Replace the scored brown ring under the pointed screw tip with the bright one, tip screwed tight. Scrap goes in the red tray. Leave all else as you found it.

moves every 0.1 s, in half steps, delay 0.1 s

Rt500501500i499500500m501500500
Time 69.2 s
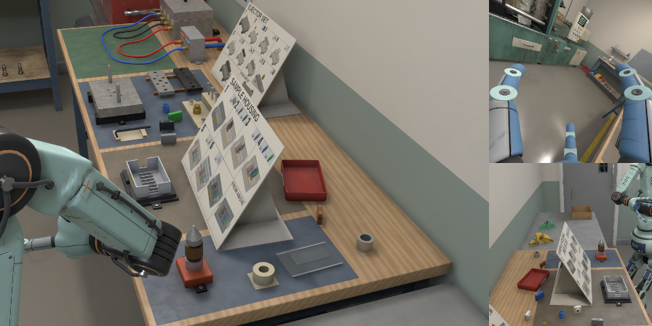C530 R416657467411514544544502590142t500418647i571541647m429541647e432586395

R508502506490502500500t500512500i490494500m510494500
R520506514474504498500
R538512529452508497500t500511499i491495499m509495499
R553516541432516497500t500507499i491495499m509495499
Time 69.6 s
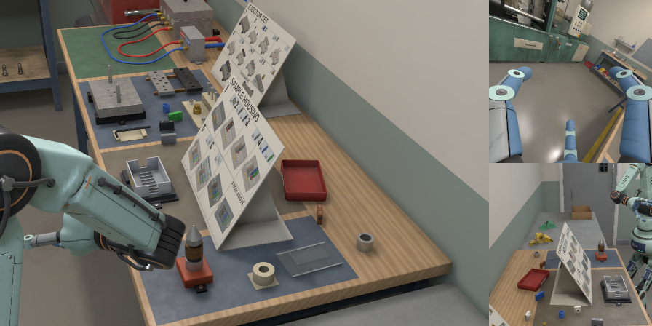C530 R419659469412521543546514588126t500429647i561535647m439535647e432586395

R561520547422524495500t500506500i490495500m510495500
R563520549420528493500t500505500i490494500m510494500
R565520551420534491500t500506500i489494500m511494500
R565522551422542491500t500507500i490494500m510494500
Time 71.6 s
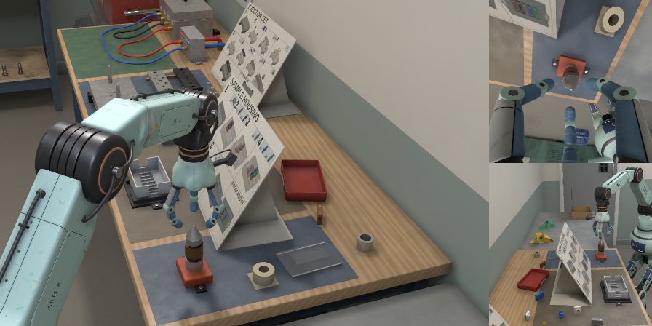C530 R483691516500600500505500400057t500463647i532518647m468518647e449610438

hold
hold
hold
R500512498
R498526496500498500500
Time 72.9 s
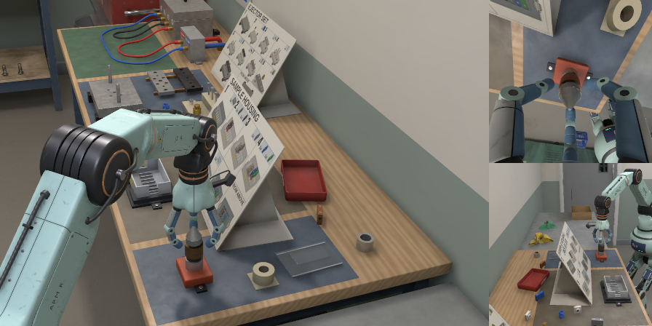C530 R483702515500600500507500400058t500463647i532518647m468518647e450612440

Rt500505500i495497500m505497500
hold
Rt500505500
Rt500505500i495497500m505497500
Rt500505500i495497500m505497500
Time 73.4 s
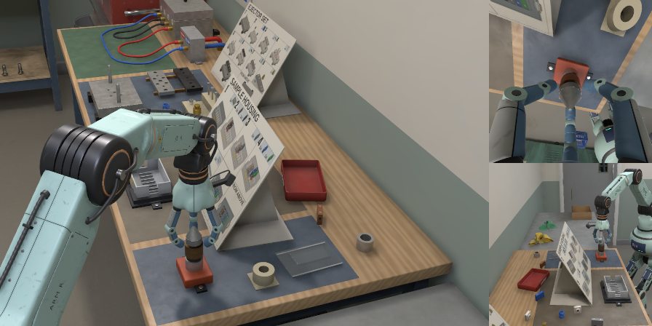C530 R483702516500600500507500400048t500468647i528516647m472516647e450612440

Rt500505500i495497500m505497500
Rt500505500i495497500m505497500
Rt500505500i495497500m505497500
Rt500505500i495497500m505497500
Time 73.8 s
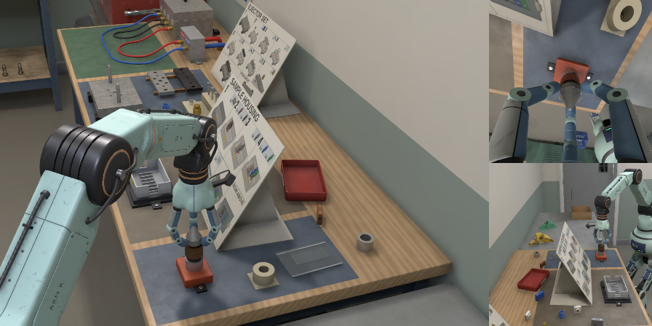C530 R483702516500600500507500400036t500474647i522513647m478513647e450612440

Rt500504499i495497498m505497498
Rt500512494i484491491m516491491
Rt500521489i474485483m526485483
R500500500500498500500t500523488i471483481m529483481
R500498500500488500500m528484482
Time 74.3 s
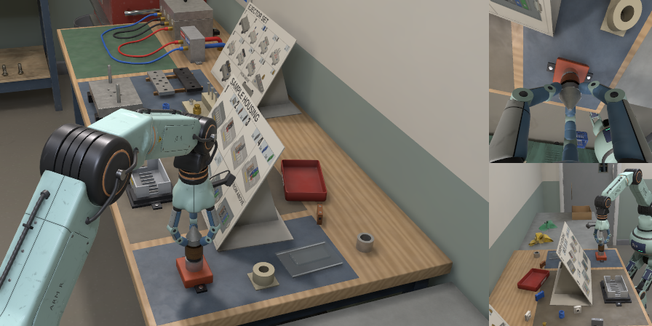C530 R483702516500600500507500400030t500476646i520511646m480511646e450612440

R500498500500478500500i472484482
R500498500500472500500
R500498500500468500500i474482482m530486482
R498498500500468500500
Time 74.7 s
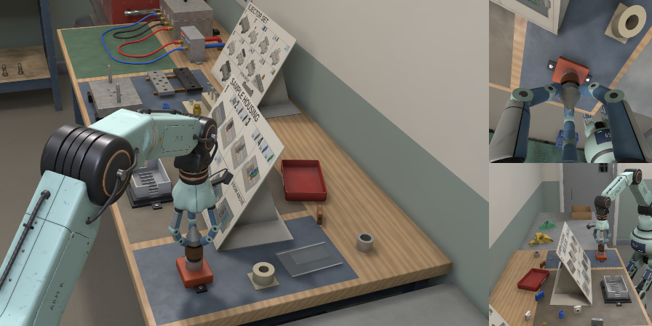C530 R483702516500600500521500402029t500477646i517513646m479509646e450612440

R498498500500466500500i478480483m532489481
R496498498500466500500i479478483m533490481
R496498498500464500500
R498498498500464500500i480477483m534491481
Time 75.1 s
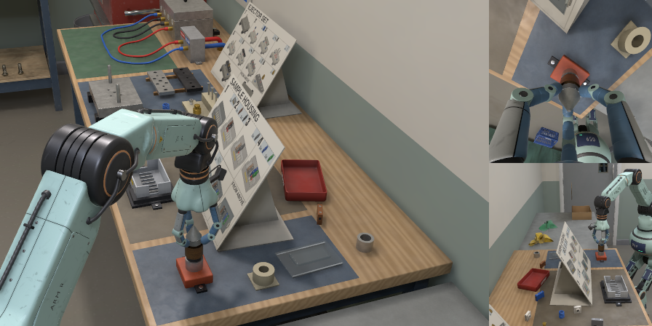C530 R484702516500600500543500410029t500477646i515514646m477508646e450612440

R498498498500462500500
R498498498500456500500
R500498500500448500500i475480482m530488482
R502498502500438500500i472483482m527486483
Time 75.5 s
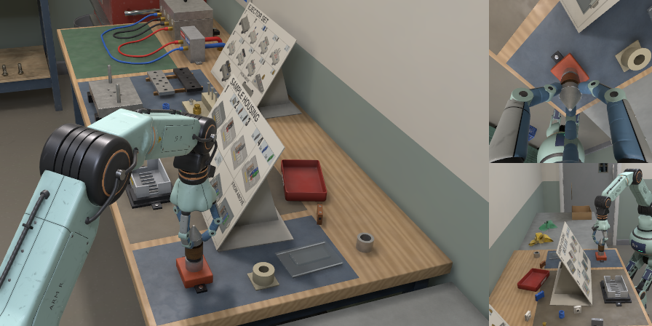C530 R483702515500600500567500426029t500477646i521510646m482512646e450612440

R502498502500428502500
R500498502500418502500
R500498502500408500500
R500498502500396500500
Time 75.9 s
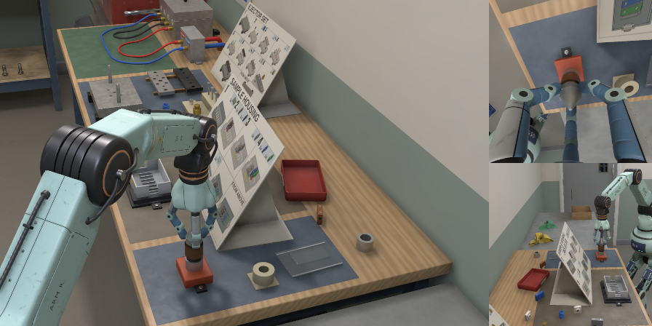C530 R483702515500600500598500479029t500477646i521510646m482512646e450612440

R500498502500390502500
R500498500500390502500
R500498500500390502500
R498498500500386502500i471484482m526485483
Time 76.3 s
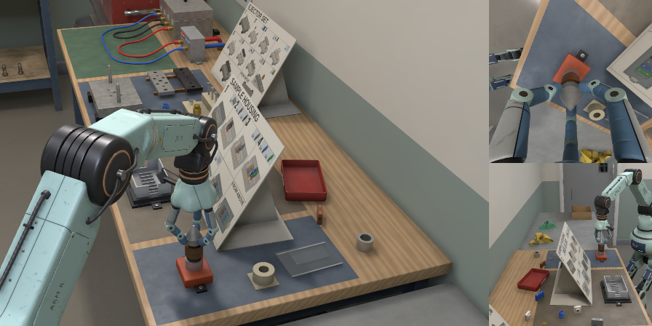C530 R483702515500600500588500547029t500477646i521510646m482512646e450612440

R498498500500390502500
R498498500500388500500
R498498498500388500500
R498498498500386502500
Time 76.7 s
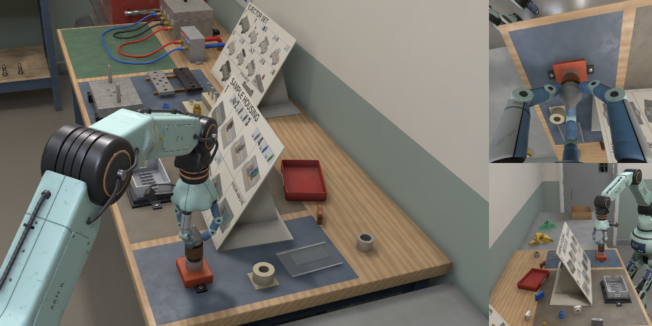C530 R483702516500600500524500597029t500477646i521511646m482512646e450612440

R498498498498388502500
R498498498498390500500
R498498498500390500500
R500498496500388502500
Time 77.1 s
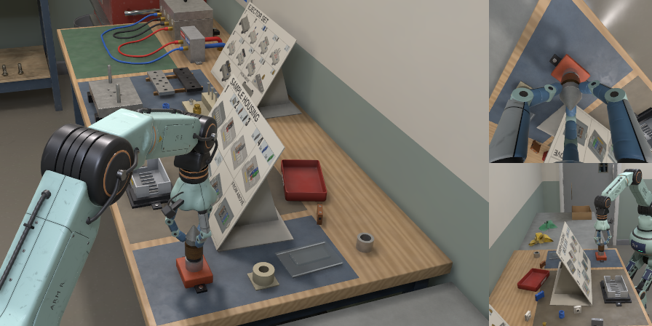C530 R483702516500600500443500582029t500477646i520511646m482512646e450613440

R500498496500388502500
R500498498500390500500
R500498496500388500500
R500498496500390500500
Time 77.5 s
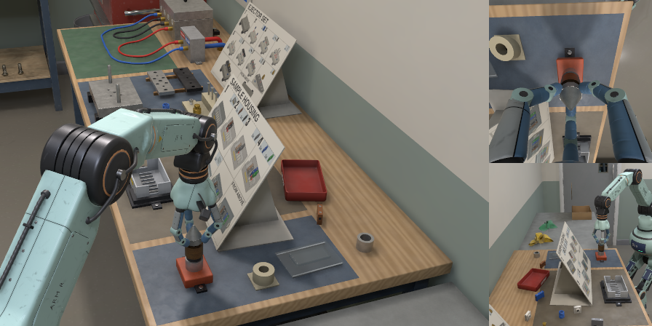C530 R483702516500600500401500511029t500477646i520511646m482511646e450612440

R502498498500398500500
R502498498500436500500
R502498498500476500500
Ri471484481m527484482
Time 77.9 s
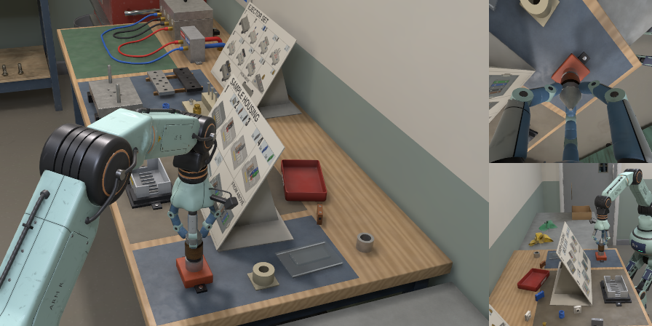C530 R483702516500600500417500444029t500477646i520511646m482511646e450612440

hold
Rt500516493i477487487m521488488
Rt500506498i492495497m508496497
R502498498500504500500t500499500i501500500m499501500
R502500498500510500500t500497500i503501500m498502500
R502500498500518500500t500495500i504502500m496502500
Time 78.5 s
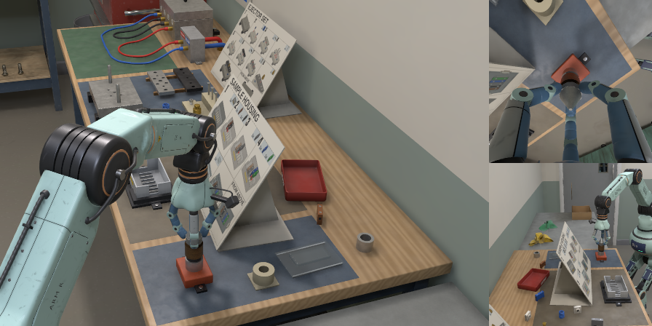C530 R483702516500600500417500444032t500476646i521512647m480512647e450612440

R502500498500538500500t500494500i505504500m494503500
R500500500498562500500t500496500i504503500m494502500
R500500500498588498500i502502500m496501500
R500500500500608498500m499500500
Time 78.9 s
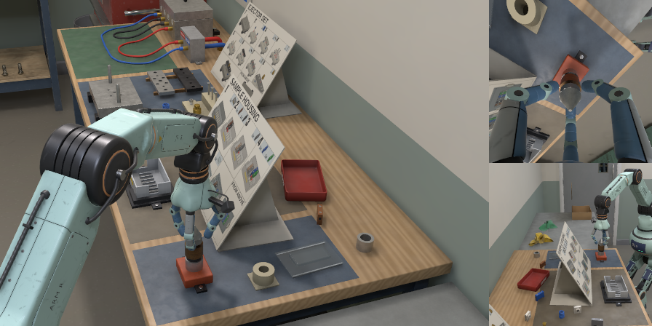C530 R483702515500600500405500470044t500470646i526515647m475515647e450612440

R500500500500618498500
R500500500500618500500
R500500500500616500500
R500500500500618498500
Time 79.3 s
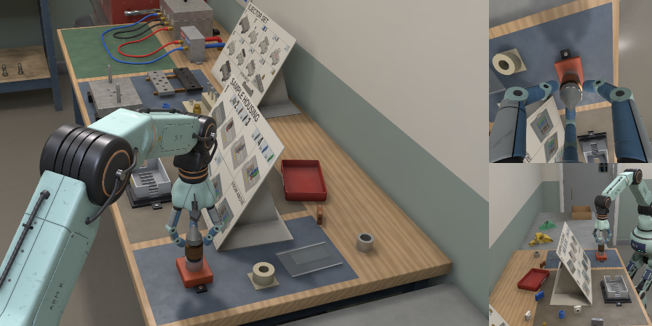C530 R483702515500600500414500551045t500470646i526515647m473515647e450612440

R500500500498618498500
R500500500500616500500
R500500500500618500500
R500500500500618498500
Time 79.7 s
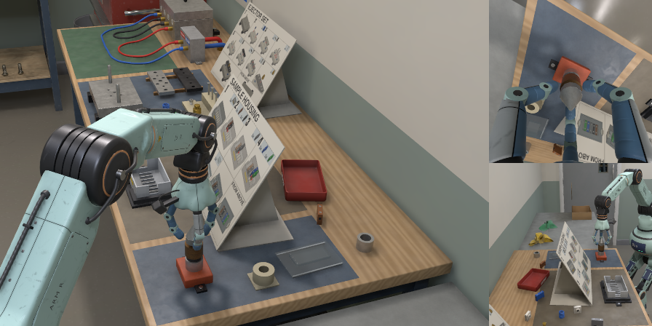C530 R483702516500600500486501599045t500470646i526515647m473515647e450612440

R500500500500618498500
R500500500500620500500
R500500500500620500500
R500500500500616498500
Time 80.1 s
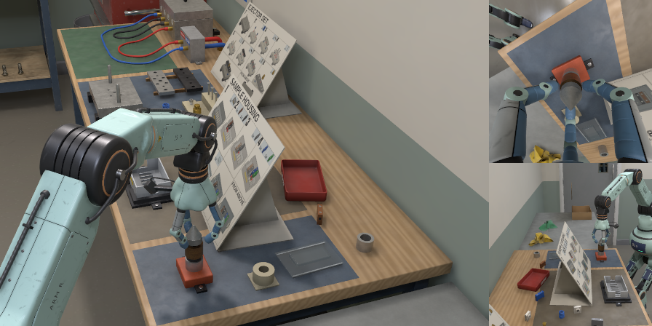C530 R483702515500600500569500573045t500470646i526515647m473515647e450612440

R500500500500620498500
R500500500500618500500
R500500500500618500500
R500500500500618498500
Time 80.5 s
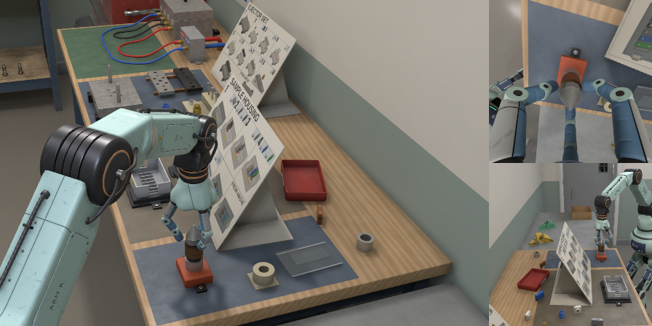C530 R483702516500600500600500492045t500470646i526515647m473515647e450612440

R500500500500620498500
R500500500500618498500
R500500500500618500500
R500500500500610500500
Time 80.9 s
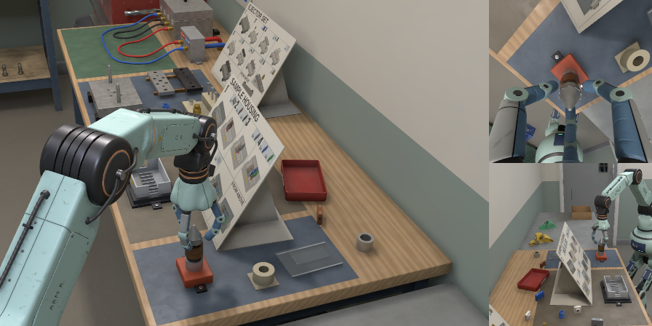C530 R483702516500600500556500417045t500470646i526515647m473515647e450612440

R500500500500570500500
R500500500500524500500
hold
hold
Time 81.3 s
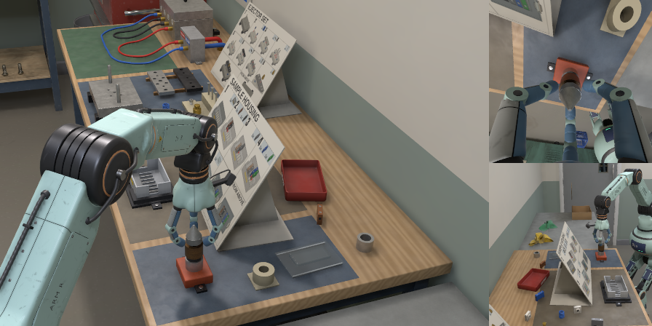C530 R483702516500600500507500400045t500470646i526515647m473515647e450612440

Rt500504501i496497500m504498500
hold
Rt500504500i496498500m504498500
Rt500506500i495498500m504497500
Rt500506500i495498500m504497500
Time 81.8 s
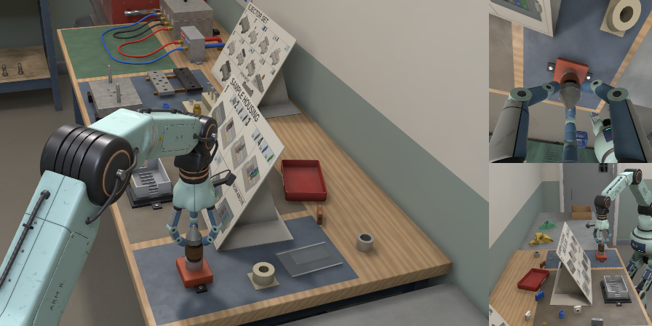C530 R483702516500600500507500400037t500473647i523513647m477513647e450612440

Rt500501500i495497500m504497500
Rt500505498i495497498m505497498
Rt500514494i484490492m516491492
Rt500523489i475485484m526485484
Rt500525487i472484481m529484481
